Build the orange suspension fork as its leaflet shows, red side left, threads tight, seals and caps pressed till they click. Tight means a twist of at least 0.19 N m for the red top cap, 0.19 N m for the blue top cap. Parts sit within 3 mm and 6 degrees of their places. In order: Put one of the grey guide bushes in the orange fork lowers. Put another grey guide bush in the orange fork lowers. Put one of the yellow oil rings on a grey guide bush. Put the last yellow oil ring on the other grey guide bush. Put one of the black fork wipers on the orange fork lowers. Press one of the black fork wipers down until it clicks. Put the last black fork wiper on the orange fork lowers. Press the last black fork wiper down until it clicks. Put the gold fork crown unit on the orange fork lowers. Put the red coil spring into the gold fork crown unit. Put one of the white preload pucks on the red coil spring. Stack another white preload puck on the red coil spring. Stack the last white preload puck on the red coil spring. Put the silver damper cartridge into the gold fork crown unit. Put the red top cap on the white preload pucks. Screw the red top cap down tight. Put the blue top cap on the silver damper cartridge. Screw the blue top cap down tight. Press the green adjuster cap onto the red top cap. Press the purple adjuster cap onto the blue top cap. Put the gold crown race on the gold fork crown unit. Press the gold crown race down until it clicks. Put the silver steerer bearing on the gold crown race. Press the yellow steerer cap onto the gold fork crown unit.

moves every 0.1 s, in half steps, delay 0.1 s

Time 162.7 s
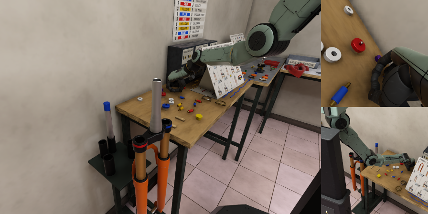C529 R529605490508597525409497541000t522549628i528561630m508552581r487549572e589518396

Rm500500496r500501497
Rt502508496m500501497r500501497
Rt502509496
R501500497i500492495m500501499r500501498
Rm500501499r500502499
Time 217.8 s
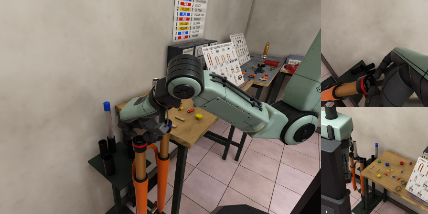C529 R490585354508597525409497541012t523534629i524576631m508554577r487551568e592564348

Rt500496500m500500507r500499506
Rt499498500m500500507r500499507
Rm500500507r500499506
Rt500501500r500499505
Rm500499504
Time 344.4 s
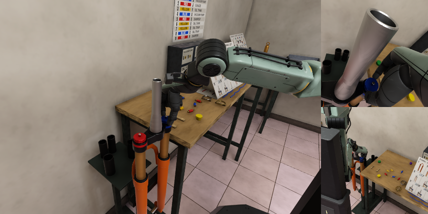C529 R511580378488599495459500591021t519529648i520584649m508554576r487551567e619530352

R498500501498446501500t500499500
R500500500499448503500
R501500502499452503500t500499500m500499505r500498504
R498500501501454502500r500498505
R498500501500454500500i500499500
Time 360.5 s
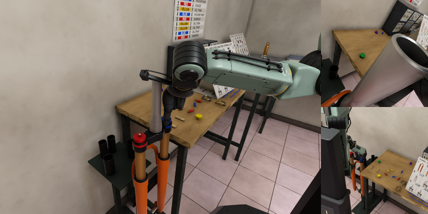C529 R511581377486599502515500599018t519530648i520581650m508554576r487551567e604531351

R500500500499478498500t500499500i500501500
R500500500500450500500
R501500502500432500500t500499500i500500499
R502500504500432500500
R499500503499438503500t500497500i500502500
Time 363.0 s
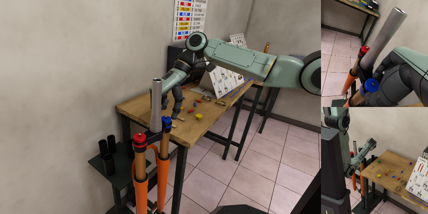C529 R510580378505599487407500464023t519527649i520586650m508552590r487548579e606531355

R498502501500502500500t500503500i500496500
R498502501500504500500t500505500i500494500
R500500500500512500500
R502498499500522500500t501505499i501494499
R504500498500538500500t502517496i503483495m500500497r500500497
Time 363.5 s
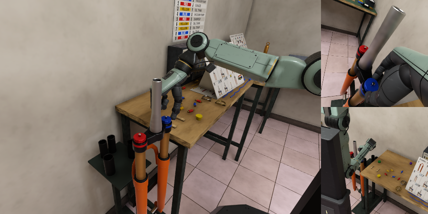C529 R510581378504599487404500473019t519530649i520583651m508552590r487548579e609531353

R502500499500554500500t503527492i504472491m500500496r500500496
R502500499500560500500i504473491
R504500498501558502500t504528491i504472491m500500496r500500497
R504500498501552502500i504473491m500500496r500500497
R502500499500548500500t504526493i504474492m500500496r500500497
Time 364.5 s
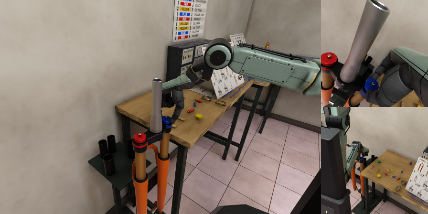C529 R511581378491599489425500566017t519531648i520581650m508553577r487550569e626530348

R499500498500548500500t502517496m500501498r500501498
R499500498502550499500m500501499r499502499
R499500498502554499500t503519495i503481495
R501500497500556500500
R501500497499560498500
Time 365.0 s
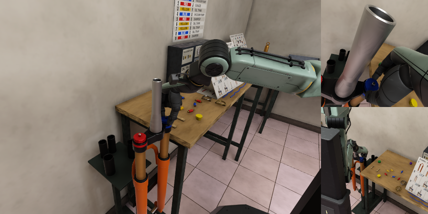C529 R511581378486599495466499594017t519531648i520581650m508554576r486552567e619530352

R501500497499568498500
R498500496499574498500
R498500496499554498500
R499500498501522497500
hold
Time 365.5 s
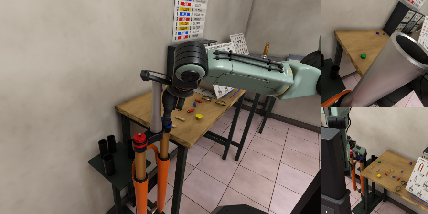C529 R511581377485599503515499599017t519531648i520581650m508554576r486552567e604531351

R500500500499500498500
R500500500t503517496i503482495
R500500500499498498500t501508498i501492498
R500500500500494500500t499500500i499500500
R500500500500470500500t500499500i500501500
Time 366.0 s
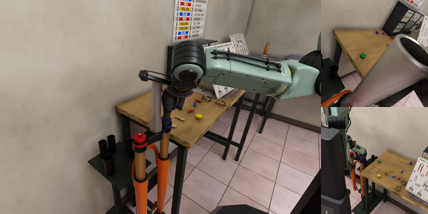C529 R511581377486599502514500599018t519531648i520582650m508554576r486552567e604531351

R501500502500442500500
R502500504498428501500t500499500i500500499
R502500504498432501500t500498500i500501500
R501500502501442502500t500497500i500502500
R498500501501446502500i500502500
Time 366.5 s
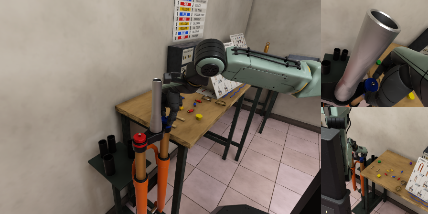C529 R511581378488599494456501590023t519528648i520585650m508554576r486552567e620530351

R498500501501446502500t500499500m500499503r500499503
R498500501499450503500m500499508r500499506
R501500502498452501500m500498509r500499506
R501498502498452501500m500499508r500499506
R498500501499454503500m500500506r501498505
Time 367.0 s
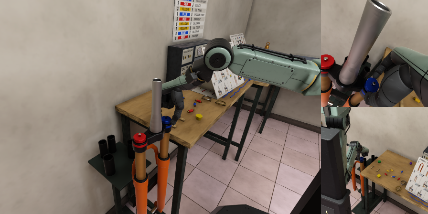C529 R511581378493599488419501559023t519526648i520586650m508552585r486551574e625530348

R498500501501454502500m500500503r501498505
R498500501500452500500m500501502
R498500501500452500500
R498500501500452500500m500501501r500500501
R498500501498450501500
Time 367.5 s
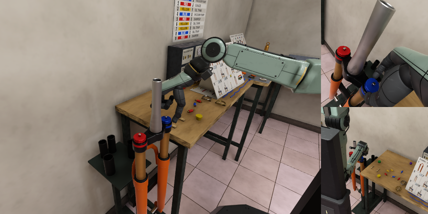C529 R511581378498599487401500517024t519526648i520586650m508552589r487549579e619530347

R496498502498446501500
R498500501500440500500
R498500501499436498500
R498500501499454498500
hold
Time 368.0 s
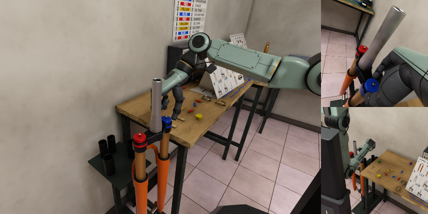C529 R510581378504599487405499468024t519526648i520586650m508553589r487549580e609531353

hold
hold
R500498500500500500500
hold
Rt500502500i500498500
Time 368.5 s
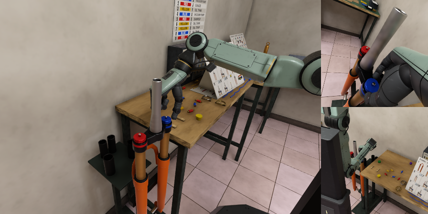C529 R510581378505599487407500464024t519526648i520586650m508553589r487549580e606531354

R500502500500502500500t500504500i500496500
R501502497500506500500t500504500i500496500
R502500499500514500500t500500501i500496500
R502500499500526500500t501507499i501493499r500500499
R502502499500542500500t502519495i503482495m500500497r500500497
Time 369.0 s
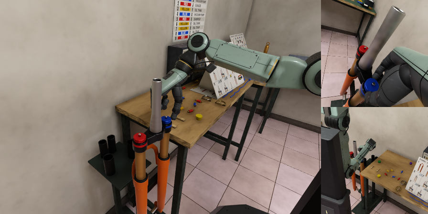C529 R510581378504599487404500472020t519528649i520583650m508553589r487549580e608531354

R504500498500554500500t503530490i504472490m500500496r500500496
R504500500500560500500t504531490i504471490
R502500499502556499500t504532489i505469489m500500496r500500497
R502500499502550499500m500500496r500500497
R502500499500548500500t505530490i505471490m500500496r500500497
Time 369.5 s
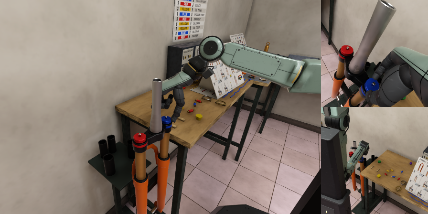C529 R510581378497599486404501526016t518531648i520581649m508553583r487549574e621530347

R502500499501548502500t505528491i505473491m500500496r500500497
R504500498503548501500t504526492i504475492m500500496r500501497
R504500498502548499500t504524493i503477493r500501497
R502500499500546500500t504522494i503478494m500501497r500501497
R500500500500546500500i503479494r500501498
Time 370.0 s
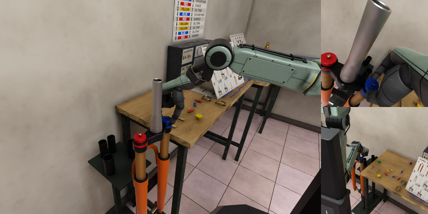C529 R511581378491599490425500566017t519531648i521581650m508553577r487550569e626530348

R502500499500548500500t503521494m500501498r500501498
R501500497500552500500t503520495i502480495r499502499
R501500497499554498500
R499500498499554498500i503479494
R499500498499560498500t503519495i503481495
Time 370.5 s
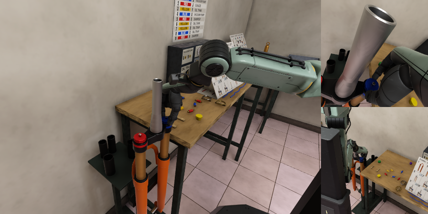C529 R511581377486599495466500594018t519531649i520581650m508554576r486552568e619530352

R501500497499570498500t503518495i502483495
R500500496499574498500t503517496i502484496
R498500496499552498500t502516496
R499500498499520498500t502518496i502483496
hold
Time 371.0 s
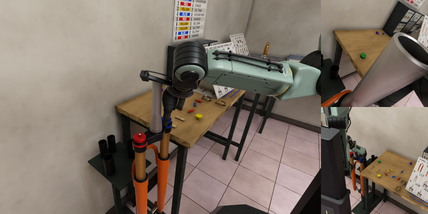C529 R511581377485599503516500599018t519531648i520581650m508554576r486552568e605531351

hold
R500500500t503516496i502484496
Rt503513497i502487497
R500500500499496498500t501505499i501495499
R500500500500492500500t499500500i499500500
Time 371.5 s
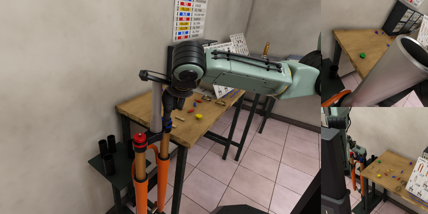C529 R511581377486599502515500599018t519531649i520582650m508554576r486552568e604531351

R500500500500468500500t500499500i500501500
R501500502500440500500
R502500504500430500500t500499500i500500499
R502500504499434503500t500498500i500501500
R499500503499442503500t499497500i499503500
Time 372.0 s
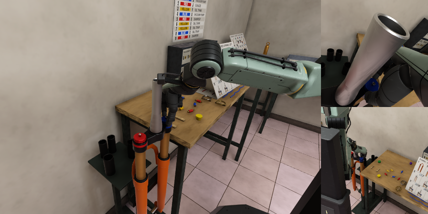C529 R511581377488599495465500594022t519528649i520584650m508554576r486552568e618530352

R498500501501446502500
R498500501501446502500t500499500i500501500m500499505r500498504
R498500501498448501500m500499507r500499506
R501500502498452501500m500500507r500499506
R499498503499454503500m500500507r501499506
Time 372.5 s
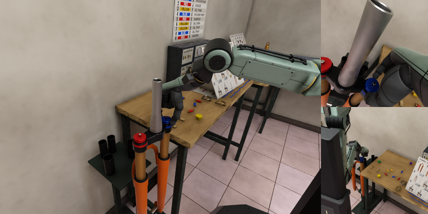C529 R511581377492599490427501569024t519526649i519586650m508553581r486551572e625530349

R498500501501454502500m500499506r501498505
R498500501500452500500r500498505
R498500501498452501500i500499500m499500503r500499503
R498500501498452501500
R498500501500452500500
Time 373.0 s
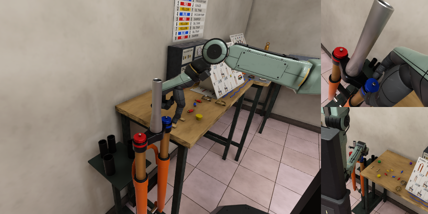C529 R510581377496599486404500529024t519526649i520586650m508552588r486548580e622530347

R498498501500450500500m500500501
R498500501500444500500
R498500501500438500500
R498500501500438500500
R498500501499458498500
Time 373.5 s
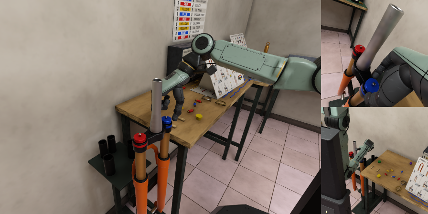C529 R510581378503599487405499470024t519526649i520586650m508552589r487548580e608531353

hold
R502500499499498498500
hold
hold
R498500501
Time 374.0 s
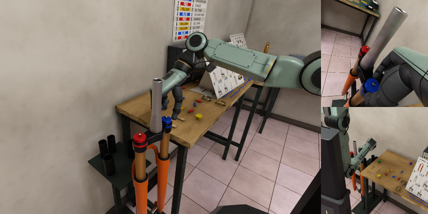C529 R510581377505599487407500464024t519526649i520586650m508552589r487548580e606531354

Rt500503500i500496500
R500500500500502500500t500506500i500494500
R500500500500508500500
R500500500500516500500t501506499i501494499
R502500499500526500500t502518495i503483495m500500497r500500497
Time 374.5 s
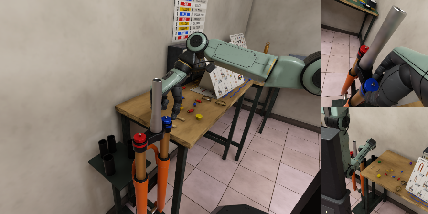C529 R510581378505599487405500468019t519529649i520582651m508552589r487548580e607531354

R502500499500542500500t503526492i504475492m500500496r500500496
R502500499500556500500t503523493i503478493
R504500498501560502500t504525493i503477493m500500496r500500496
R504498498501556502500m500500496
R502498499501550502500m500500496r500500497
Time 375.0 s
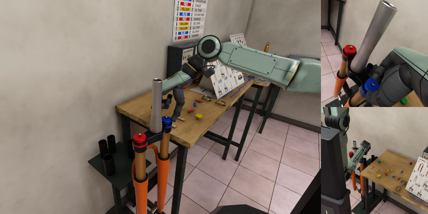C529 R511581378498599486401500513017t517531648i520581650m508552584r487548574e617530348

R500500500502548499500t505524494m500500496r500501497
R502500499502548499500t505523494i503479494m500500496r500501497
R502500499500548500500t505522494m500500496r500501497
R501500497500548500500t505521495i503480495m500501497r500501497
R501500497502548499500t504520495i503481495
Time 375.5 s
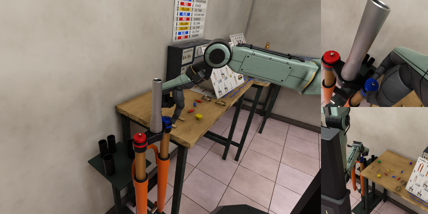C529 R511581378492599488420501560017t518531648i520581650m508553577r487550569e625530348

R501500497502546499500t504519495i503482495m500502499r500502498
R501500497500548500500t504517496i502484496m500501499
R499500498500552500500t504516497i502485496
R499500498500554500500t504515497
R501500497502556499500
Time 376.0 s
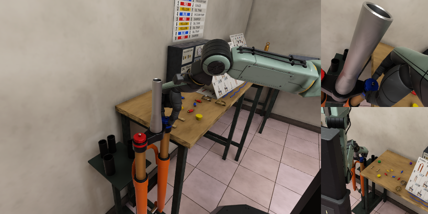C529 R511581378487599493453500588018t519530649i520581650m508554576r487552567e623530351

R498500496501560497500t504514497i502486497
R498500496499570498500t503514497i502487497
R498500496499574498500t503513497
R498500496501548497500i502488497
R499500498501518497500t503512497
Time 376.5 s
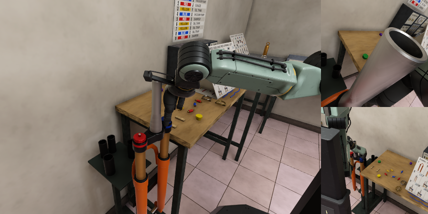C529 R511581377485599503514500599018t519531649i520582650m508554576r487552567e605531351

Ri502487497
Rt503515497i502484496
Rt502513497i501486496
R499500498499496498500t500505499i500495499
R500500500499490498500t499500500i501501500
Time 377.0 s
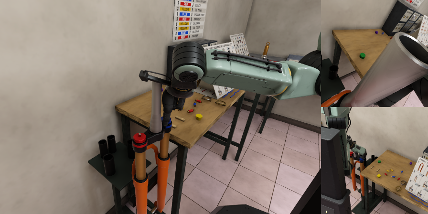C529 R511581377486599502514500599018t520531648i520582650m508554576r487552567e604531351

R500500500500466500500t500499500
R501500502500438500500t500499500i500501500
R502500504498428501500t500499500
R502498504499434503500t500497500i500502500
R499498503501442502500i500502500
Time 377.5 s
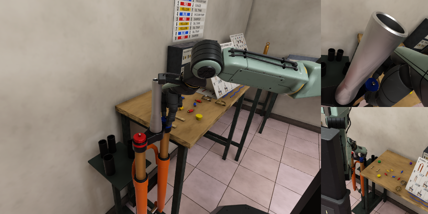C529 R511581378488599495464500593022t519528649i520585650m508554576r487552567e619530352

R498500501501446502500
R500502500498448501500m500499505r500498504
R500500500498450501500m500499507r500499506
R501500502501452502500m500500507r500499507
R499500503501452502500m500500507r500499507
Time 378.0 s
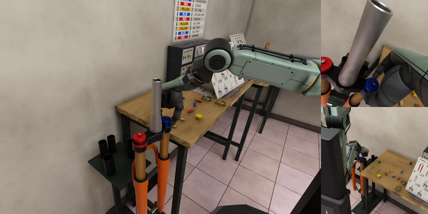C529 R511581377492599490424500565024t519526649i520586650m508553582r487550573e625530348

R498500501498454501500m500500503r500499506
R498500501498454501500m500500503r500499504
R498500501500452500500i499499500m500500503r500499502
R498500501500452500500
R498498501498452501500m500500502
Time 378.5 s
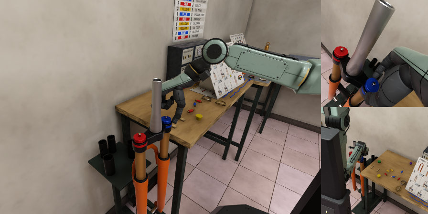C529 R510581378497599487404500528024t519526649i520586650m508553588r487549579e622530347

R498498501498450501500
R498500501500444500500m500500501
R496500502500438500500
R496500502500438500500
R498500501499460498500
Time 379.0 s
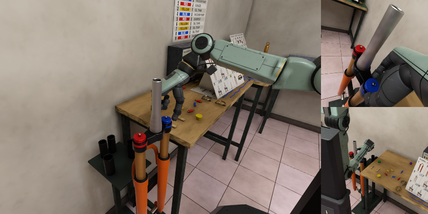C529 R510581378503599487405499470024t519526649i519586650m508553589r487548579e608531353

hold
hold
R502500499500500500500
R500500500
Rt500501500i500497500
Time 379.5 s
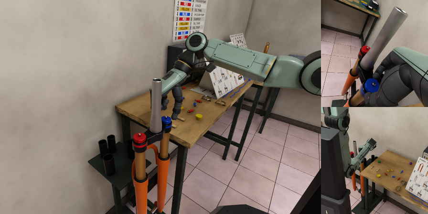C529 R510581378505599487407500464024t519526649i519586650m508553589r487548579e606531355

R500500500500502500500t500505500i501494500
R500500500500506500500
R502500499500512500500t500504500i500498499
R502500499500520500500t501509498i502488497m500500499r500500499
R502500499500536500500t502520495i503477494m500500496r500500497
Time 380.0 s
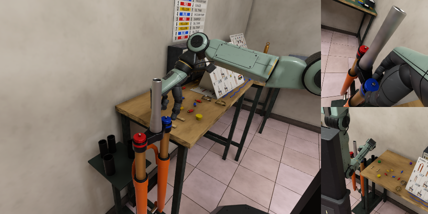C529 R510581378504599487404500470019t519529649i520583650m508553589r487548579e607531354

R502500499500552500500t503528491i505469490r500500496
R504500500500560500500m500500496
R504500500500558500500t504526492i504473491m500500496r500500497
R503500501503552501500t504523494i503476493m500500496r500500497
R503500501503550501500t504520495i503479494m500500496r500500497
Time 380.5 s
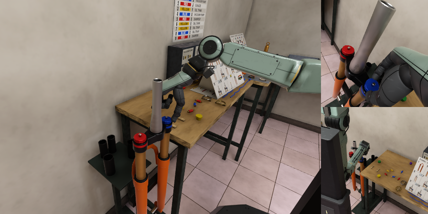C529 R510581378497599486403500524017t519531648i520580650m508553582r487548574e621530347

R502500499500548500500t503517496i503481495m500500496r500501497
R502500499500548500500t502514497i502484496m500500496r500501497
R504500498500548500500t502512498i501486497m500500497r500501497
R504500498502546499500t502511498i501488497m500501497r500501497
R502500499502546499500t502510498i501489498
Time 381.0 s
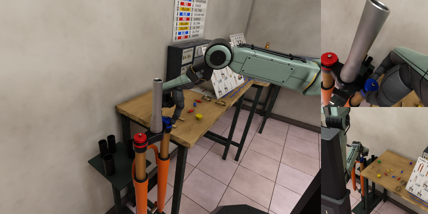C529 R511581377492599489421500561018t519529649i520580650m508553577r487550569e625530348

R500502500500546500500t502509498i501491498r500502499
R500500500500550500500t502508498i501492498
R501500497500554500500i501493498
R501500497500556500500t501510498i501492498m500500501
R499500498500558500500t502514497i502487497
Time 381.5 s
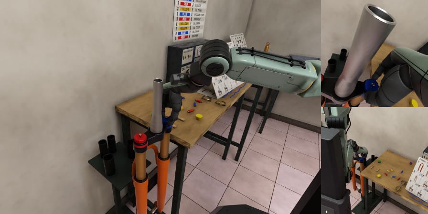C529 R511581377487599494459500591019t520529649i520581650m508554576r487552568e622530351

R498500496499566498500t502521495i503480495
R498500496499574498500t503523494i504478494
R498500496499560498500
R499500498499528498500t503519495i502480494m500500499
Rt503517496i501482495
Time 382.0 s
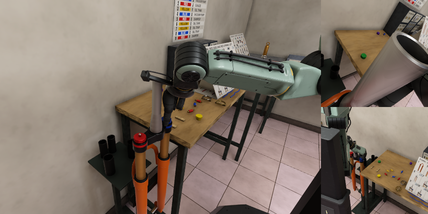C529 R511581377485599503515500599018t519530648i521581650m508554576r487552568e605531351

R499500498499500498500t504515497i502484496
Rt503514497i502485496
Rt503513497i502486496r500500499
R500500500500498500500t501507499i501493499
R500500500500494500500t499500500i500499500r500500501
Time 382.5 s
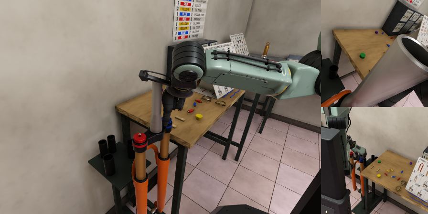C529 R511581377486599502515500599018t519530648i520581650m508554576r487552567e604531351

R500500500500476500500t500499500i500501500r500500501
R501502502500448500500
R499500503498430501500t500499500
R501500502498432501500t500499500i500500499
R501500502501440502500t500496500i500503500
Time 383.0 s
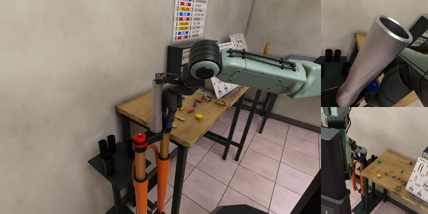C529 R511581377487599495468501595022t519528649i520583650m508554576r487552568e617531352

R500500500501444502500
R498500501498446501500t500498500i500503500m500500502r500499501
R498500501498450501500t500501500m500499507r500498505
R501500502501452502500i499500500r500497508
R501498502501452502500i500499500m500500507r500498508
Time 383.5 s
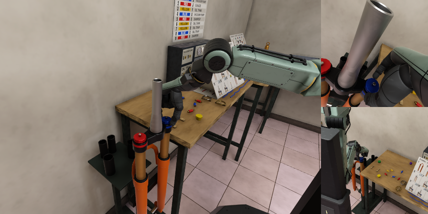C529 R511581377491599490429501571025t519525649i520587650m508553580r487550571e624530349

R498498501499452503500t500501500m499500507r500499506
R498500501498454501500m499500503
R498500501500454500500m500500503r500500502
R498500501500452500500m500500502
R499500503498452501500
